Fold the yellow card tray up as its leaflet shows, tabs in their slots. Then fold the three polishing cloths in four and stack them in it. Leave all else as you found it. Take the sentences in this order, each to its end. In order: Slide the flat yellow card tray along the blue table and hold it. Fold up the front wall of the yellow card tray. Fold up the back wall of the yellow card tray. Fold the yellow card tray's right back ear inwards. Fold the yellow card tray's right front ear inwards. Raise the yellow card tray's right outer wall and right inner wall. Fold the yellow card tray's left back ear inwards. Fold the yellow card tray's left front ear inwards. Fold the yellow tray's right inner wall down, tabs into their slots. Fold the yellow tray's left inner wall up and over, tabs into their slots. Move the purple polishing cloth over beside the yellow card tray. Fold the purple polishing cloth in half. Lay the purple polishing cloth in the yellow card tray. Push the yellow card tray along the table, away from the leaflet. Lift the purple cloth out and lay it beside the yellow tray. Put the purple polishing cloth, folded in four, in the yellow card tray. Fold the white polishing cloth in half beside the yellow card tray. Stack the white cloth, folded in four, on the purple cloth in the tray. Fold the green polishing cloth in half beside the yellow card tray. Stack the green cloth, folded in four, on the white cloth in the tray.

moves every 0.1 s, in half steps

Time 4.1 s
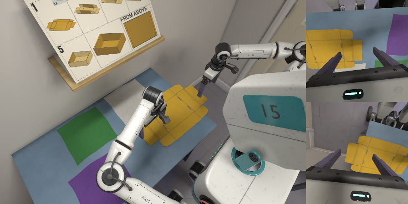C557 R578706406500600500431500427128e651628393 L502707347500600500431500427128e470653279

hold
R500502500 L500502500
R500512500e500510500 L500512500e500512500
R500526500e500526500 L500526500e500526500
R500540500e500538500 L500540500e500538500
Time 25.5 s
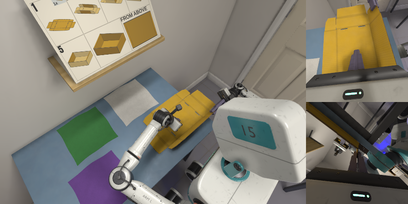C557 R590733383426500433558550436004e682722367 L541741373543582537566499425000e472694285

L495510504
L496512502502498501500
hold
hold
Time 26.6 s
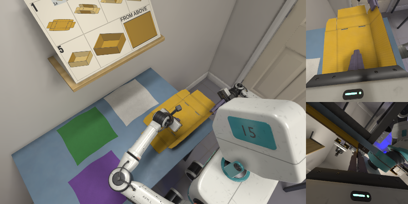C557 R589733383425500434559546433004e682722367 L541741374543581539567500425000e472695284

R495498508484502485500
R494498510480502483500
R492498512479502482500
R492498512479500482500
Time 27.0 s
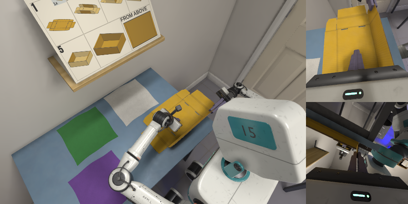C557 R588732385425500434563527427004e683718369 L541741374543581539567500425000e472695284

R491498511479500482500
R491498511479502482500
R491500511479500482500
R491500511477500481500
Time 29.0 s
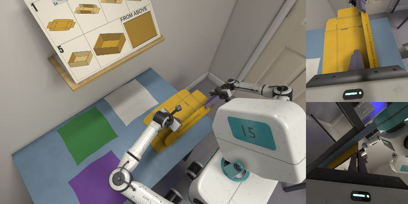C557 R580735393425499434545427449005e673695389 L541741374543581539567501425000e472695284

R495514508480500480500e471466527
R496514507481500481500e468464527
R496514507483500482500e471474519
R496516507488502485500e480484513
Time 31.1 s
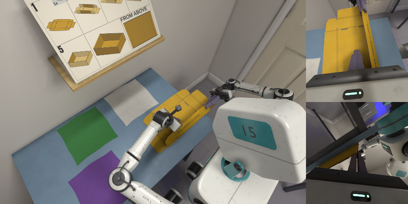C557 R581734393425500434551437441004e675699387 L541741374543581539567501425000e472694284

R505494496516500515511
R506494494520502520500
R507494493522502521514
R507494493525500521500
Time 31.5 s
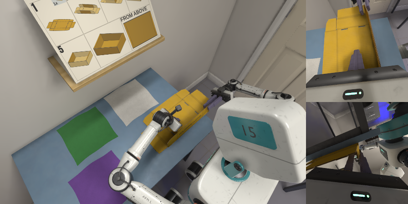C557 R583733391424500434558454433019e678704382 L541741374543581539567501425000e472694284

R507494493527500522508
R506496490525500523500
R508498491524500522508
R508498491524500522500
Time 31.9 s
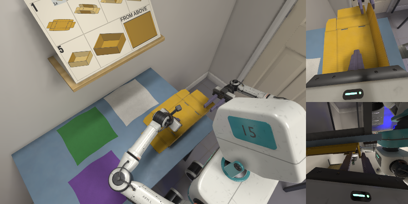C557 R584732389424500434564479426036e680710377 L541741374543581539567501425000e472694284

R508498491525500523504
R508500491525500523500
R509502489525500521500
R508502491525500521500
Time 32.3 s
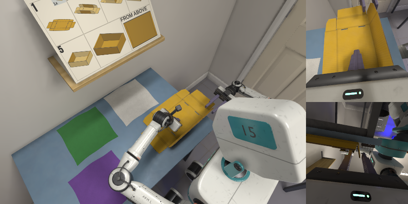C557 R586732387424500435565505424040e682715373 L541741374543581539567501425000e472694284

R508502491523500519500
R506502494520500517500
R503502495513500513500
R502502497507498507500
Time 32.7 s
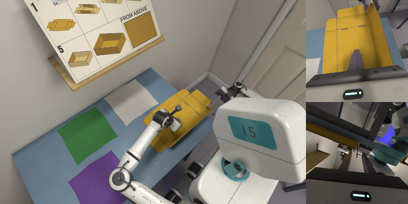C557 R588732385424500435563525427040e682719369 L541741374543581539567501425000e472694284

hold
hold
R508500510
R517500518
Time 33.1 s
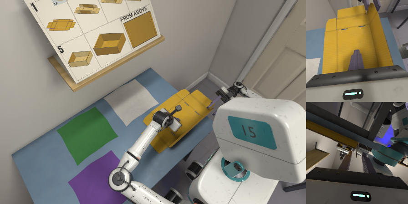C557 R589732386425500434564526427040e682719370 L541741374543581539567501425000e472694284

R521500523
R524500525
R524500529498500499500
R519500533500502500497
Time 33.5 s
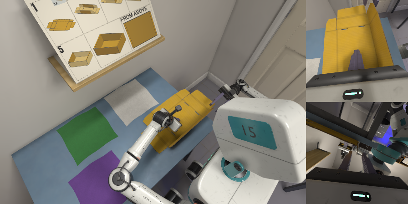C557 R594732391425500434564526427040e681718371 L541741374543581539567501425000e472694284

R505498537509502508500
R492496538517504514500
R483494539523506517500
R477494540523506519497
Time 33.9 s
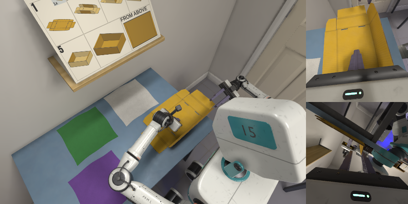C557 R593731399423500436559539429037e678718376 L541741374543581539567501425000e472694284

R474496540523506519500
R473496539523506517500
R470498536523506517500
R469500535524508518500
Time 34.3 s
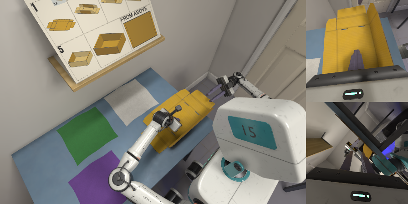C557 R587729407421500439549559436034e672720381 L541741374543581539567501425000e472694284

R469502535523508517500
R469502535524508515497
R467502533525508516500
R468502532525506516500
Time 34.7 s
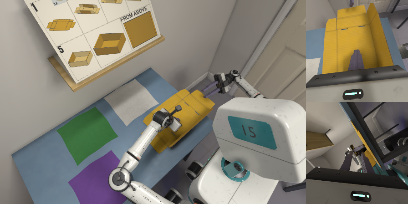C557 R580729415417501444537576447034e667724384 L541741374543581539567501425000e472694284

R470502533524506515500
R469502535523508517500
R469502535523508517500
R469504535524506515500
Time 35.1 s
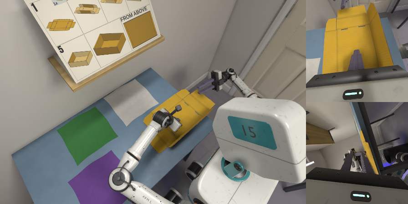C557 R574730422415500447524588460031e659728388 L541741374543581539567501425000e472694284

R467508536525506513500
R467510536525506513500
R469512535523506512500
R471514534523506512500
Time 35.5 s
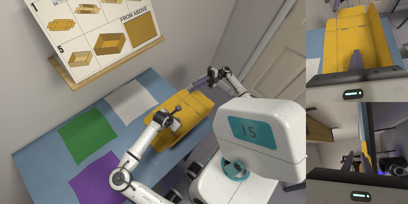C557 R567731429413500451514596477031e650730392 L541741374543581539567501425000e472694284

R475520532522506514500
R478526527519504512500
R484532518518500509500
R485536512516498508500
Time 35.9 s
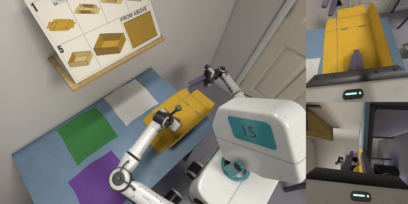C557 R562737435412500452504600492031e641731395 L541741374543581539567501425000e472694284

R485534502513496506500
R483530494510492504496
R478522486505486503500
R473512478502482501494
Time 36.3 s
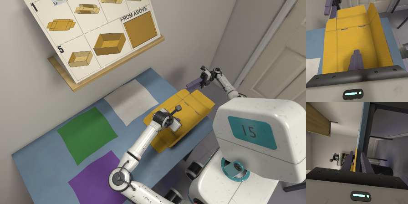C557 R558743434416499446500600499031e631729398 L541741374543581539567501425000e472694284

R471504475501482498500
R475502477501482498500
R478502479498486499500
R482500484500490500500
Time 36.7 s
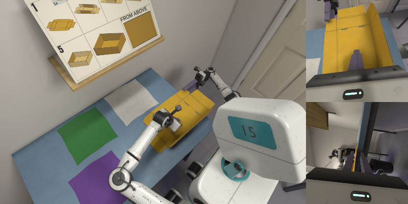C557 R553743428423500436500600499025e622726400 L541741374543581539567501425000e472694284

R491500492
R497500498
hold
R499502502
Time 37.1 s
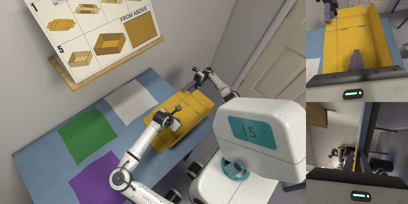C557 R552743427424500435500600500025e621726400 L541741374543581539567501425000e472694284

R499502502
R499502502498500499482
R497500501
R497500501500498500500
R498498499504498505500
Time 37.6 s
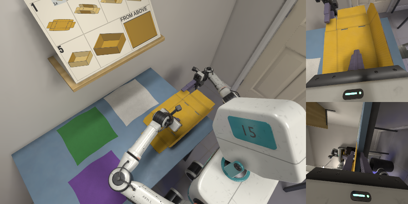C557 R551743427425500434500600500025e620726401 L541741374543581539567501425000e472694284

R500496500511500509500
R502494501516500512500
R499492502518500516500
R500490500519500519500
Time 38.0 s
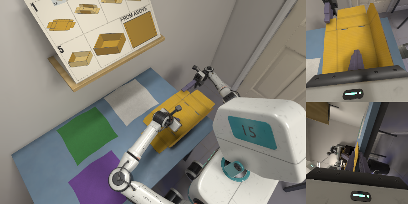C557 R551742427425500434491599510007e620726400 L541741374543581539567501425000e472694284

R501490498520500520500
R501488498523500519500
R502488497522500521500
R504488498520500520500
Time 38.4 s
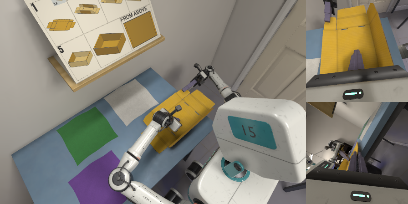C557 R552739426425501434477594527005e623727400 L541741374543581539567501425000e472694284

R505488496520500520500
R503488495522500521500
R503490495522498521500
R503490495519498522500
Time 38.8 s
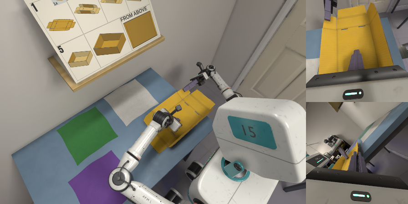C557 R552737426425501434465583542005e626729399 L541741374543581539567501425000e472694284

R506490494519498522500
R506490494522498521500
R505490492522500521500
R505490492522500521500
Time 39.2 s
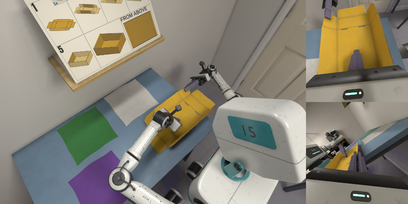C557 R553735424424501435453569555005e628730397 L541741374543581539567500425000e472694284

R505492492520498520500
R507494493520498520500
R507494493522498521500
R507494493522498521500e513500499
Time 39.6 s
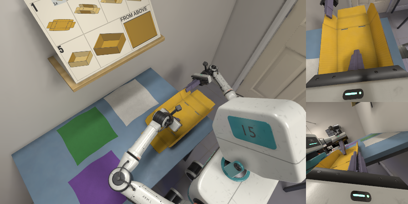C557 R555734423424500435444551565005e631732396 L541741374543581539567501425000e472694284

R508496491520498520500
R508496491520498520500
R506496490521498518500 L497514501
R506498490521498518500
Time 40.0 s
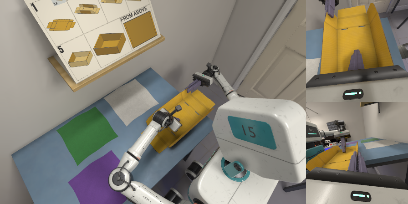C557 R556732421424500435438531572005e634733395 L541741374543581539567500425000e472695284

R508498491522498521500
R508498491522498521500
R508500491521498518500
R508500491521498518500e517498496
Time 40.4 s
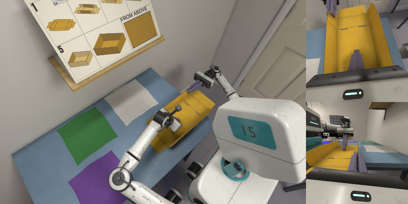C557 R558732420424500435435509575005e636735393 L541741374543581539567501425000e472695284

R508502491523498519500e518496497
R508502491523498519500
R508502491521498518500
R506504490521498518500
